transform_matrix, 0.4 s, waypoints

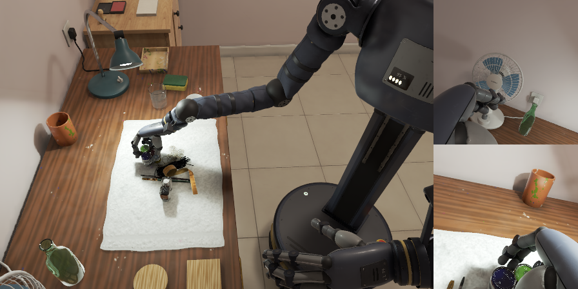R 513 -563 793, 40 7 -92, 42 -90 11, 37, tips 15 22 124, 24 74 125, 6 74 125, -10 40 66, -21 39 59. L 614 13 1154, -3 -85 -52, -96 17 -22, 96, tips 15 12 123, 21 -106 124, 4 -106 125, -13 -107 122, -28 -104 102. Camera 868 73 1653, -48 -44 -76, -67 74 0
right matrix: 0.819 0.415 0.397 0.513 0.424 -0.903 0.069 -0.563 0.387 0.112 -0.915 0.793; gripper: 0.037; thumb: 0.015 0.022 0.124; index: 0.024 0.074 0.125; middle: 0.006 0.074 0.125; ring: -0.010 0.040 0.066; little: -0.021 0.039 0.059
left matrix: -0.274 -0.961 -0.028 0.614 -0.496 0.167 -0.852 0.013 0.824 -0.219 -0.523 1.154; gripper: 0.096; thumb: 0.015 0.012 0.123; index: 0.021 -0.106 0.124; middle: 0.004 -0.106 0.125; ring: -0.013 -0.107 0.122; little: -0.028 -0.104 0.102

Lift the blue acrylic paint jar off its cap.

right gripper: 0.014; thumb: 0.015 0.026 0.125; index: 0.024 0.065 0.126; middle: 0.006 0.065 0.126; ring: -0.010 0.040 0.067; little: -0.021 0.040 0.060
left matrix: -0.274 -0.961 -0.029 0.614 -0.496 0.167 -0.852 0.013 0.824 -0.220 -0.523 1.154
